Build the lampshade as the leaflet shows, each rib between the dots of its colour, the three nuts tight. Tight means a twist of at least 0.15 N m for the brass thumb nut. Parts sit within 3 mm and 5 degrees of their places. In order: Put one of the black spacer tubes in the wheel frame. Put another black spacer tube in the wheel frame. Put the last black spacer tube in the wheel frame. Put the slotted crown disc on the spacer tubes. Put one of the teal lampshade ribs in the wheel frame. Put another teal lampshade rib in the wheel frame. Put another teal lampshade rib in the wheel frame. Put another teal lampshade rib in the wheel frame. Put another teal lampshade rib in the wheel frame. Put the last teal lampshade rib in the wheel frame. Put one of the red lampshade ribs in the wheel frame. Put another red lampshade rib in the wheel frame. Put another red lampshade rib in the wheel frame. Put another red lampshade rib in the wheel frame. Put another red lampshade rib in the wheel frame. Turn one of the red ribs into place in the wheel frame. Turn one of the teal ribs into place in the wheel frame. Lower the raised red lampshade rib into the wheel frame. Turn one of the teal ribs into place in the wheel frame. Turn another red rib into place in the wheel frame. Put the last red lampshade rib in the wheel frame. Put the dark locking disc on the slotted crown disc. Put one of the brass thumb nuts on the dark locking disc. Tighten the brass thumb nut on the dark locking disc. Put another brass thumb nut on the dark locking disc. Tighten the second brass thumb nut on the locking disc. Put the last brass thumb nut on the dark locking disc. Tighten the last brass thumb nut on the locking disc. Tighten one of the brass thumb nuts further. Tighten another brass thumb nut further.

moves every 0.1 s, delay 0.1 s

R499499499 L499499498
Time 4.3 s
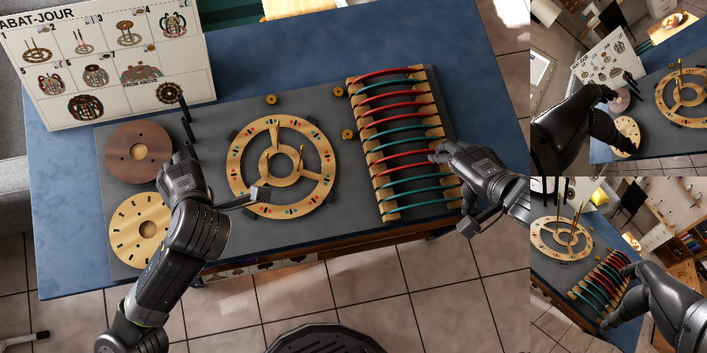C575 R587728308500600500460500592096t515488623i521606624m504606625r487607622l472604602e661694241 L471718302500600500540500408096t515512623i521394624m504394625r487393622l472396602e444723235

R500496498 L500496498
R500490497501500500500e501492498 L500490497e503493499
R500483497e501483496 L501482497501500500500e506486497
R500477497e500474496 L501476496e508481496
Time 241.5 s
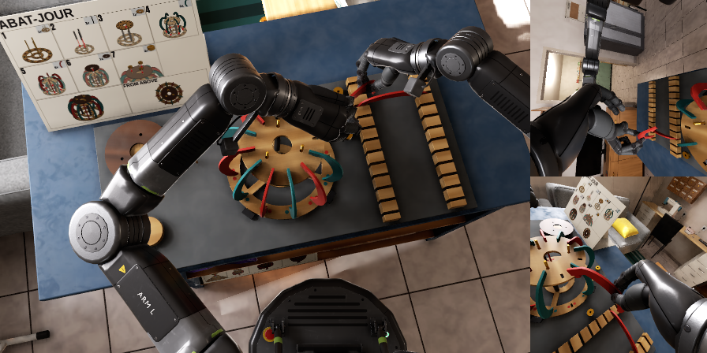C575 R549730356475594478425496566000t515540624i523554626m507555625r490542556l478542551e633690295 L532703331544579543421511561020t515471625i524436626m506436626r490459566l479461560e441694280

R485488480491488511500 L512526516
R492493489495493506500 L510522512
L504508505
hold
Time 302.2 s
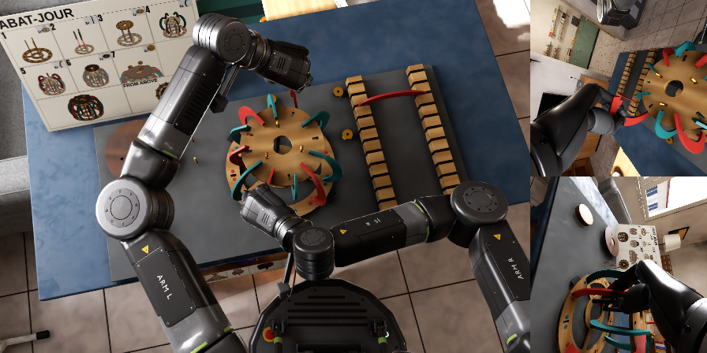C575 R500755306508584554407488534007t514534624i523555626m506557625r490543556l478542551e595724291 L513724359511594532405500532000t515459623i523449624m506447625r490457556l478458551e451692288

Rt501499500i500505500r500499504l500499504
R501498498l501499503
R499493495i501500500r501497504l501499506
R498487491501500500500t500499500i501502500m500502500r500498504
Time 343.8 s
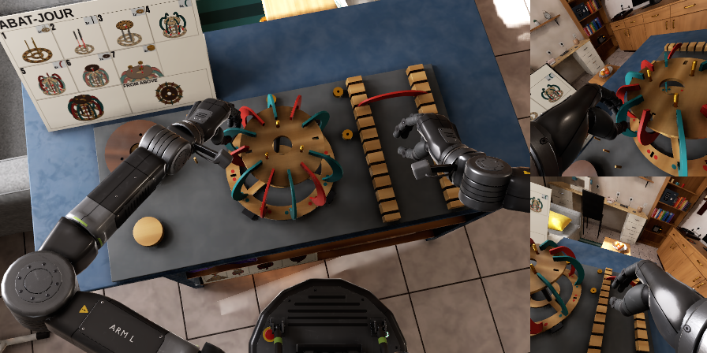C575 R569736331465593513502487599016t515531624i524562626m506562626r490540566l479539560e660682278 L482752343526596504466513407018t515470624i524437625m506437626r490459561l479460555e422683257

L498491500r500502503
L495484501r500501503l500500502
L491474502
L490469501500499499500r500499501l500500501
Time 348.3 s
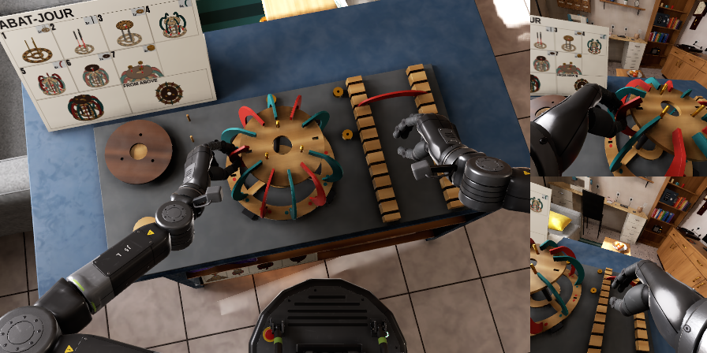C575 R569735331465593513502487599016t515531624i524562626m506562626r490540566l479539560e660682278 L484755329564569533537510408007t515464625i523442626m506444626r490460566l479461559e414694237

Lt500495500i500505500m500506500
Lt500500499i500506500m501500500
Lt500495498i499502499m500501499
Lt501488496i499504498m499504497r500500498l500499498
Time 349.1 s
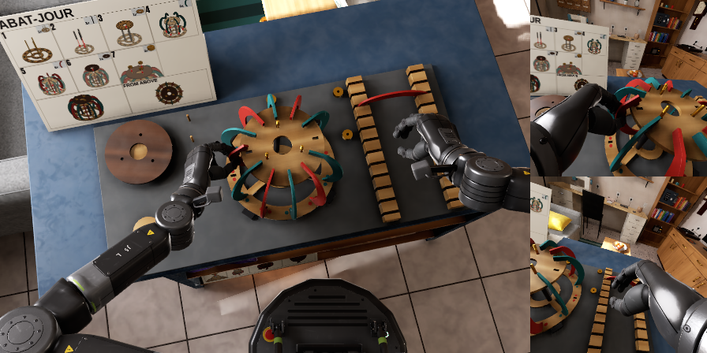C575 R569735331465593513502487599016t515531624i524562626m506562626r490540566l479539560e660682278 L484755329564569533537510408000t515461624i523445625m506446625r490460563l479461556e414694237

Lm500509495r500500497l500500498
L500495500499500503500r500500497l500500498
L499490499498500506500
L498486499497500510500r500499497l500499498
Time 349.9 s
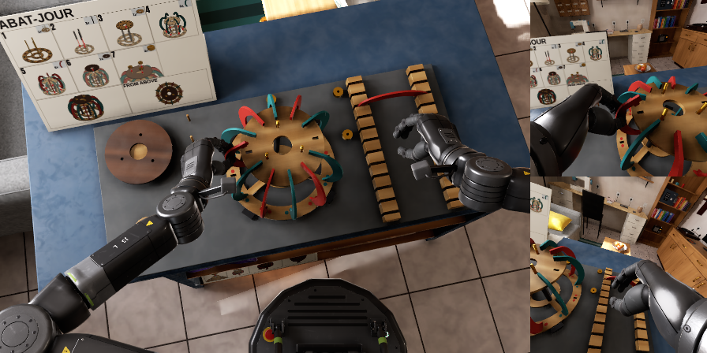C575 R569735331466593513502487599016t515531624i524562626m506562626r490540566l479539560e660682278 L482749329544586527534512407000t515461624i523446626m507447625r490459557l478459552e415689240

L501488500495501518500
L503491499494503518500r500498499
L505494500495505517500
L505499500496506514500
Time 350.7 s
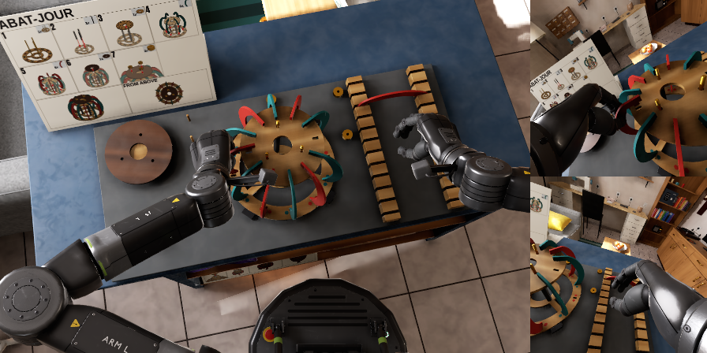C575 R569736331465593513502487599016t515531624i524562626m506562626r490540566l479539560e660682278 L482747328512598516521513403000t515461624i523446626m507447625r490457556l478458551e419682252

hold
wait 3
L501502500499504500500
L500505500498507500500
L499504500
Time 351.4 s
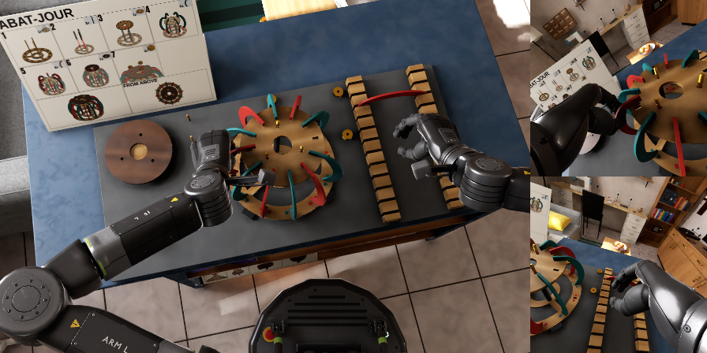C575 R569735331465593513502487599016t515531624i524562626m506562626r490540566l479539560e660682278 L482749328513598514516512402000t515461624i523446626m507447625r490457556l478458551e419682251

L500503499
L501502499
L501501499
L500500500
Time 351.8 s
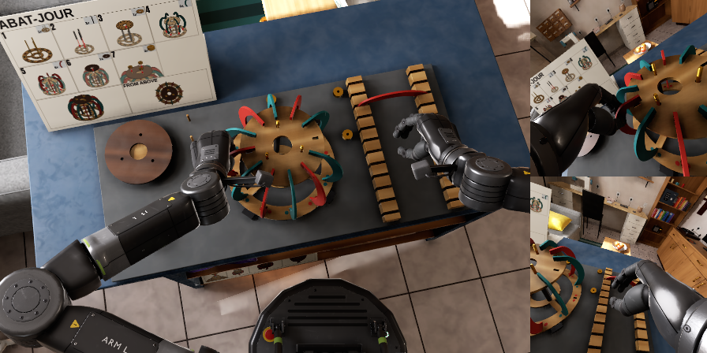C575 R569736331465593513502487599016t515531624i524562626m506562626r490540566l479539560e660682278 L482750328513598513515511402000t515461624i523446626m507447625r490457556l478458551e419683251

L500500500
hold
L501499499
hold
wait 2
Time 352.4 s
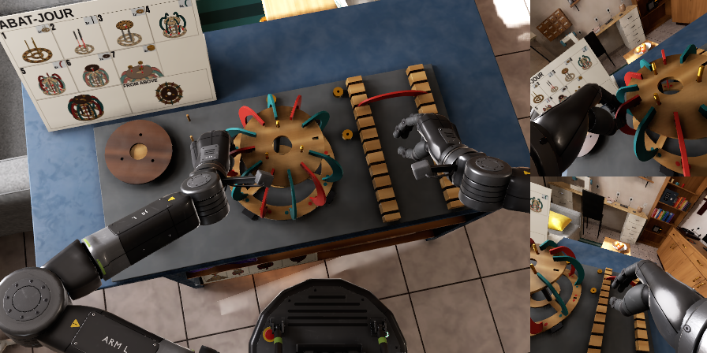C575 R569735331465593513502487599016t515531624i524562626m506562626r490540566l479539560e660682278 L482750329513598513515511402000t515461624i523446626m507447625r490457556l478458551e419683251

L501501499
L501503499
L500503499
L500502499t500488496i499506498m498507496
Lt500496499i500502499m499503499
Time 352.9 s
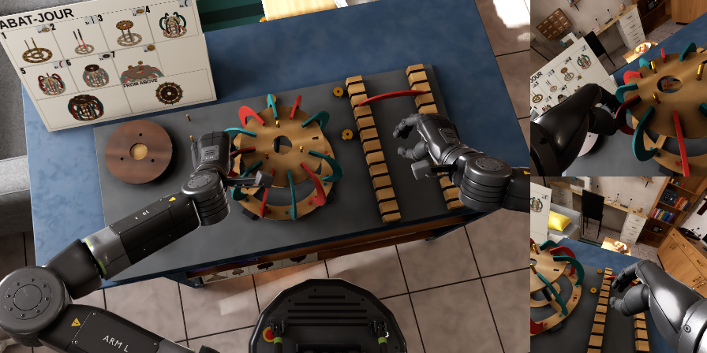C575 R569736331465593513502487599016t515531624i524562626m506562626r490540566l479539560e660682278 L482752329513598513515511402000t515461624i523445626m507447625r490457556l478458551e419683251

L501500499t500501500i500499500m501500500
Lt500501500i500499500m501499500
Lt500501500i500498500m501498500
Lt500502500i500497500m500497500
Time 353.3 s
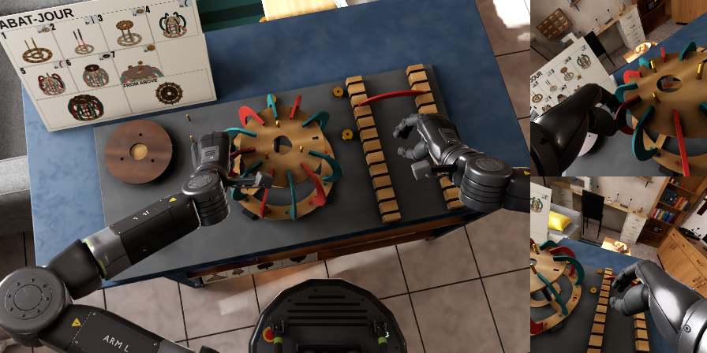C575 R569735331465593513502487599016t515531624i524562626m506562626r490540566l479539560e660682278 L482752328513598513515511402004t515463625i523444626m508445625r490457556l478458551e419683251

Lt500505500i500494500m500493500r500501501l500501501
Lt500506500i500494500m499492500r500501502l500500503
Lr500502506l500501503
Lm499498500r500501504l501502506
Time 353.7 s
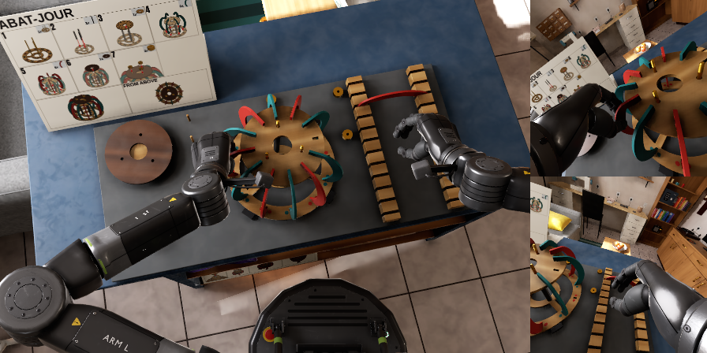C575 R569736331465593513502487599016t515531624i524562626m506562626r490540566l479539560e660682278 L482752329513598513515511402016t515468625i523438626m507438625r490458558l478459553e419683251

Lr500503504
Lr500502503l500500503
R501501505501499497500t500501500i500499500m500499500 L499494499r500501503l500500502
R503506515501498493500 L497484498
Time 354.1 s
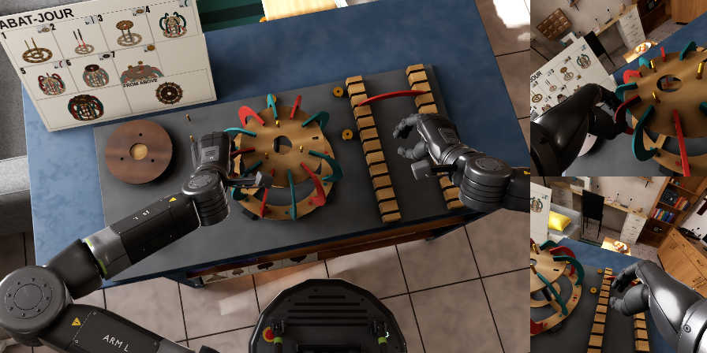C575 R569736331466593513502487599016t515531624i524562626m506562626r490540566l479539560e660682278 L482752328513598513515511402018t515470625i523437626m506437625r490461563l478460558e419683251

R504513528501497487500 L495471498
R506518540502496482500 L493459498r500499501
R507522547503495479500e469494522 L497452499499501501500r500499501
R508523549503494477500e464494523 L504451499499503502500r500499501
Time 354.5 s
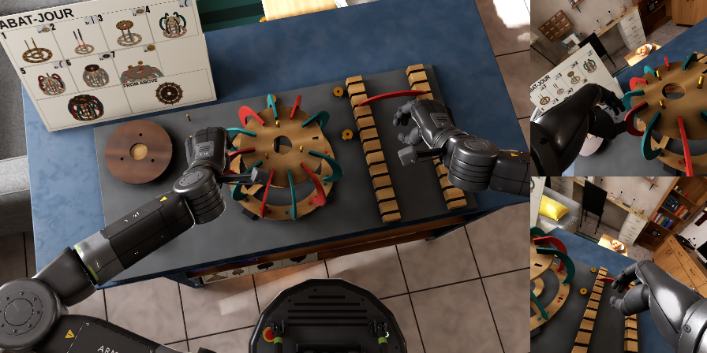C575 R571742345485598514494485599014t515532624i524561626m506561626r490540566l479539560e650681285 L479739328513598513515511402018t515470625i523437626m506437625r490460565l478461559e417680246

R508523549504494477500e461499522 L519458499498506507500t500501500i500499500m500499500r500500501
R508524550504495477500e458504521 L536470497496510514500
R508527546503495480500 L548479498495514519500
R507533537503496483500 L553488497495516522500
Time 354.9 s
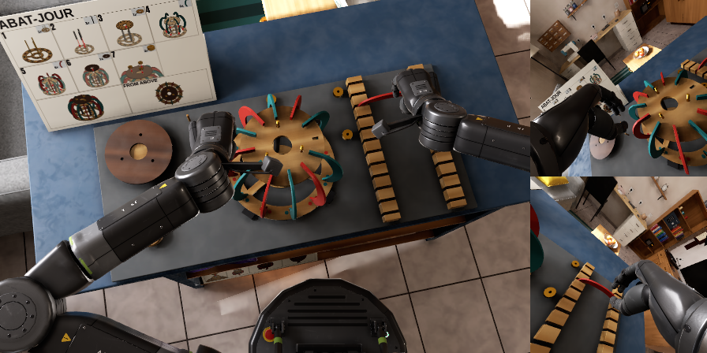C575 R575752366516597517481486597014t515532624i524561626m506561626r490540566l479539560e634682294 L488724327500600509503509400019t515470625i523436626m506436625r490460566l478461559e425669258

R505534524502497488500 L548492497496514519500e543467543
R502528510 L538494496496511515500
R501518501 L523495496497507509500
R500508497 L511497497499503504500
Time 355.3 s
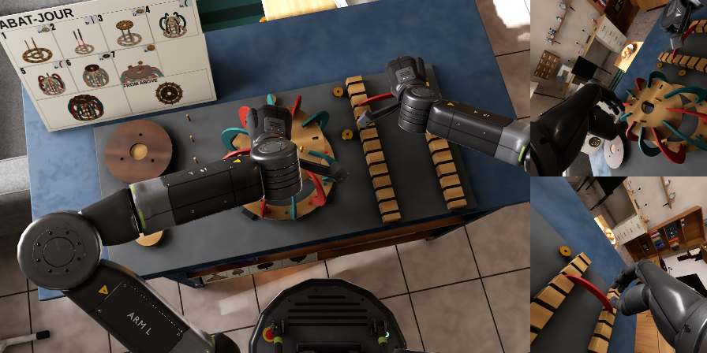C575 R577766375529594519476488596014t515532624i524561626m506561626r490540566l479539560e626690297 L505721326476597504483500401020t515471625i523436626m506436625r490460566l478461559e440658272

hold
hold
hold
hold
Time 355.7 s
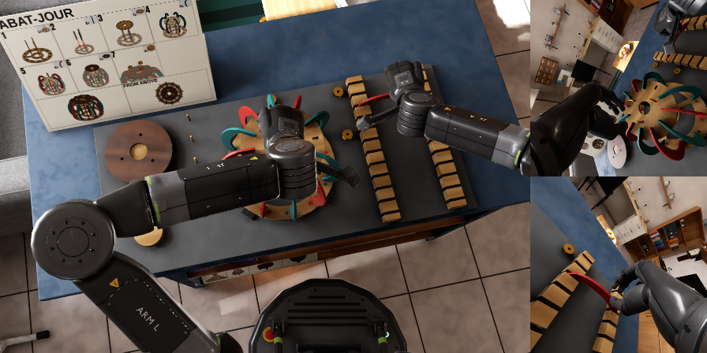C575 R577767374529594520476487596014t515532624i524561626m506561626r490540566l479539560e626690297 L506721326474597504482500402020t515471625i523436626m506436625r490460566l478461559e441658272

hold
hold
hold
L500498498
hold
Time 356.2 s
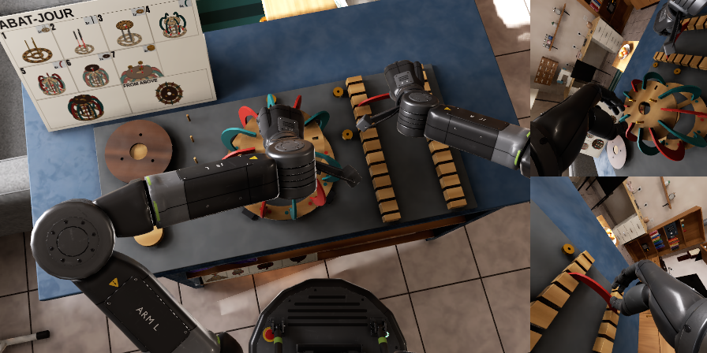C575 R577767374529594520476487596014t515532624i524561626m506561626r490540566l479539560e626690297 L506721326474597504482500402020t515471625i523436626m506436625r490460566l478461559e441658272

hold
hold
R502506500
R502513500
R502517500
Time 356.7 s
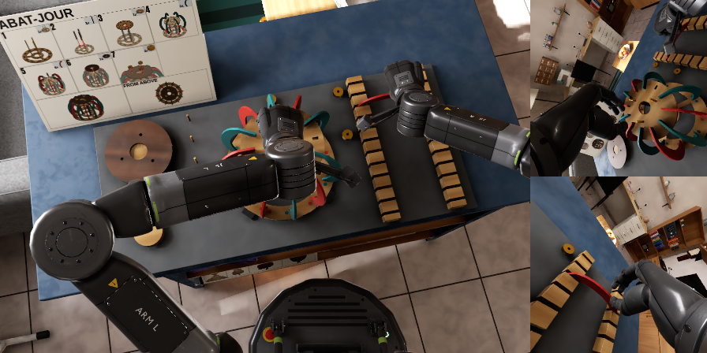C575 R578769375529594520476487596014t515532624i524561626m506561626r490540566l479539560e626692297 L506720326474597504482500402020t515471625i523436626m506436625r490460566l478461559e441658272

R501514499t500502500i500496500m500497500
R501508499t500504500i500494500m500494500
R500502499501500500500t500504500i500494500
Rt500504500i500493499m500494499
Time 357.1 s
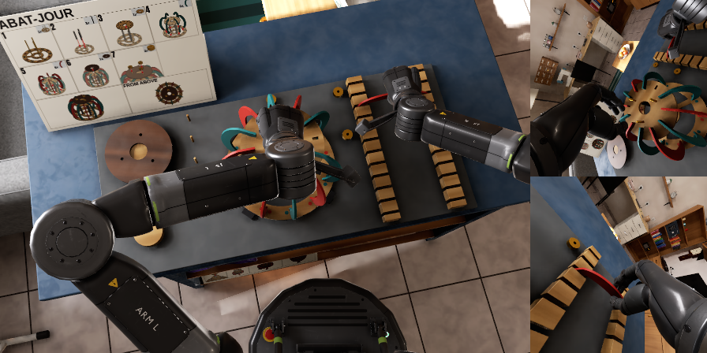C575 R578774375529594520476487596007t515535624i524557626m506557626r490540566l479539560e625695297 L506720326474597504482500402020t515471625i523436626m506436625r490460566l478461559e441658272

Rt500504500m500494499
Rt500501500i499498500m500499500
Rt501508497i498497498m500498498r500500499l500500499
Rt502515495i498494498m500496497r500500497l501500497
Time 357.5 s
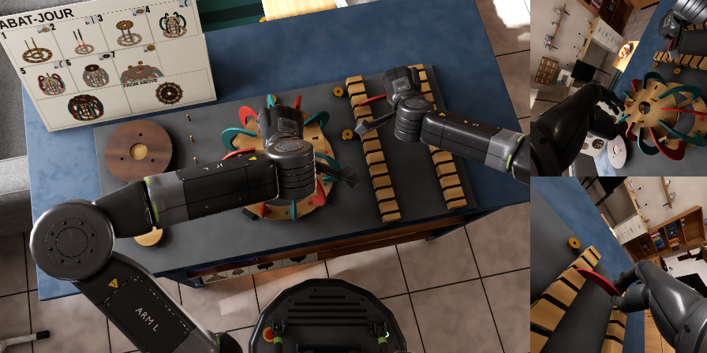C575 R578774375529594520476486596003t515536625i524553626m506554626r490540566l479539560e625695297 L506720326474597504482500402020t515471625i523436626m506436625r490460566l478461559e441658272

Rt502517493i498492496m500493496
R501496499r500500497l501501497
R501484499t502516494i498491496m499492496r500500497l501500497e502487500
R501468499i498491497l500500498e504478500
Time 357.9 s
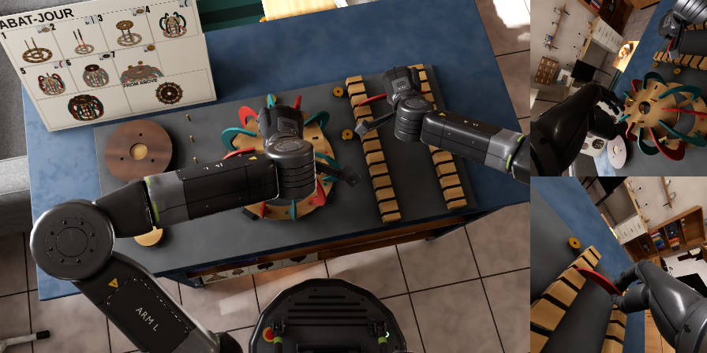C575 R578773375529594520476487596000t515538624i524553625m507554625r490540562l479539556e626693297 L506720326474597504482500402020t515471625i523436626m506436625r490460566l478461559e441658272

R500454497499500502500r500500497l500500498e510470497
R498447492498499506500
R492451482494497516500r500501497l500501498
R488460471491496526500 L501499499
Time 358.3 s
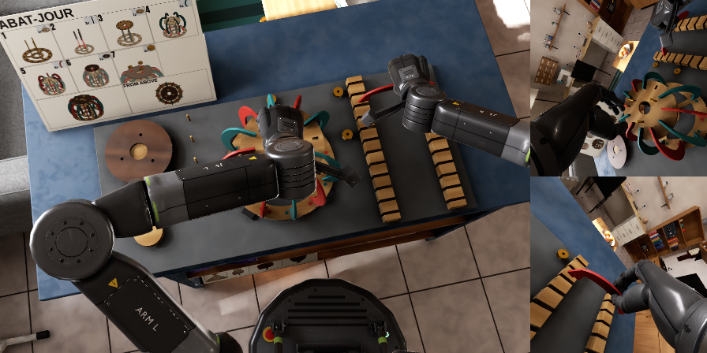C575 R577754373522596519476487596000t515538624i524553625m506553625r490540559l479539554e633682294 L506720326475597504482500402020t515471625i523436626m506436625r490460566l478461559e441658272

R485470464488495532500e542495481
R483477461488495535500r500501499l500501499e540504480
R478487463488496537500e537516480
R474499465488499538500e527528485
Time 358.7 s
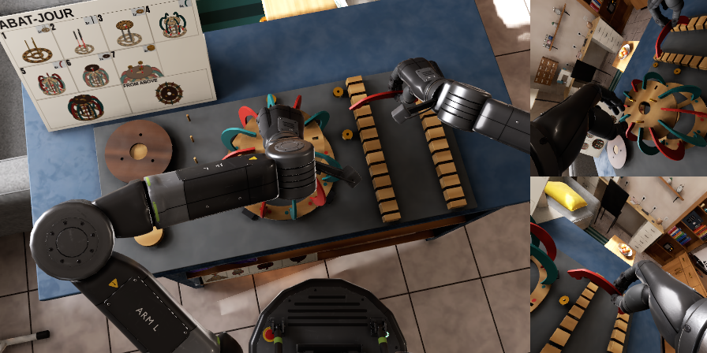C575 R568743358477597504474490596000t515538624i524553625m506553625r490541557l478541552e650683286 L506720326474597504482500402020t515471625i523436626m506436625r490460566l478461559e441658272

R469512469489502538500r499501499l500501499
R465521472491505536500
R461531474491506531500
R461532478493505524500
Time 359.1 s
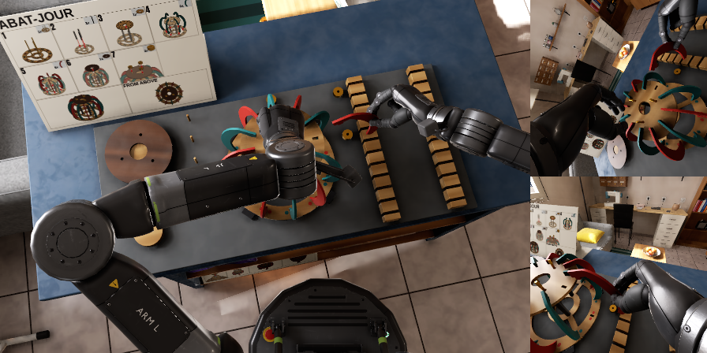C575 R553748345431572493483493598000t515538624i524553625m506553625r490542556l478542551e654704282 L506720326474597504482500402020t515471625i523436626m506436625r490460566l478461559e441658272

R473527486496503514500
R487521494
R497510499
R500503499
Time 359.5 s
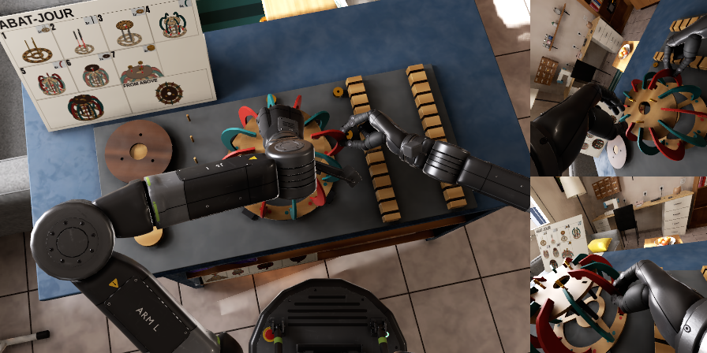C575 R543758341420559493487495599000t515538624i524553625m506553625r490542556l478542551e651719279 L506720326474597504482500402020t515471625i523436626m506436625r490460566l478461559e441658272

hold
hold
hold
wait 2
R499501499500503503500
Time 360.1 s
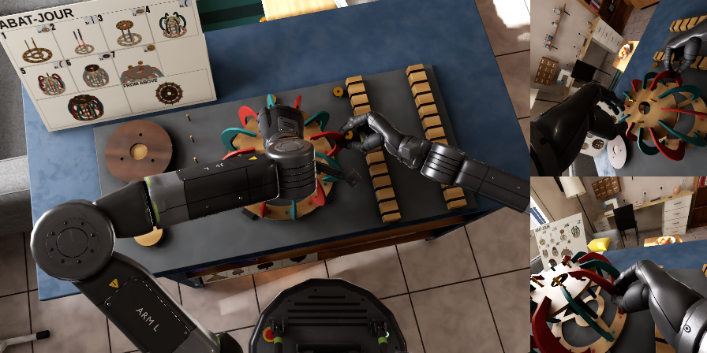C575 R543758341420559493487495599000t515538624i524553625m506553625r490542556l478542551e651719279 L506720326474597504482500402020t515471625i523436626m506436625r490460566l478461559e441658272

R499504499500505505500
R500505499
R500501500
R500500500
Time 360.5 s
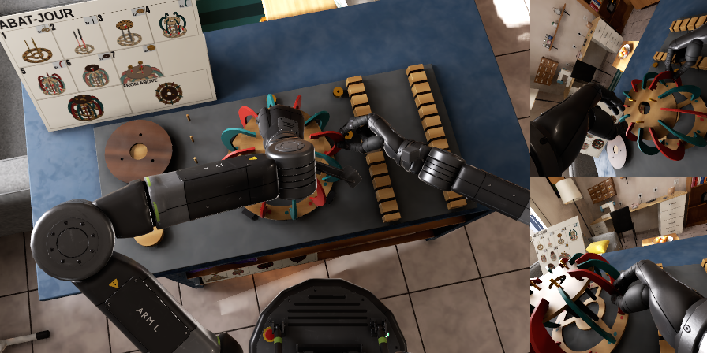C575 R542760341417556496492495600000t515538624i524553625m506553625r490542556l478542551e650725277 L506720326474597504482500402020t515471625i523436626m506436625r490460566l478461559e441658272

R500502499
R500502499
R500502498
hold
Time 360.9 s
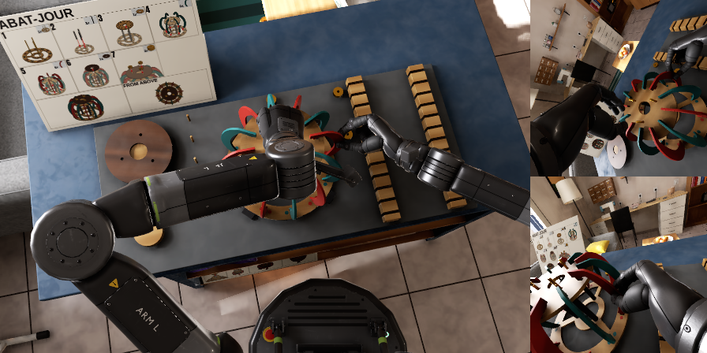C575 R542761341417556496492495600000t515538624i524553625m506553625r490542556l478542551e650726276 L506720326474597504482500402020t515471625i523436626m506436625r490460566l478461559e441658272

R500500499
hold
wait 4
R500501499
R500503499
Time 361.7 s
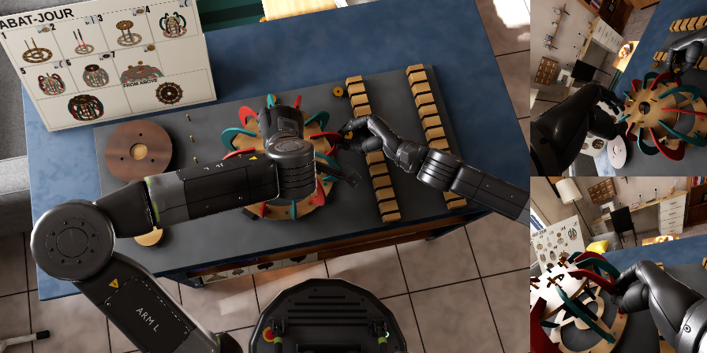C575 R542761341417556496492495600000t515538624i524553625m506553625r490542556l478542551e650726276 L506720326474597504482500402020t515471625i523436626m506436625r490460566l478461559e441658272

R500504499
R501502499t501512496i498494498m499495498r500501500
Rt500504499i499498499m500498499
R500500499t500499500i500501500m500501500r500499500
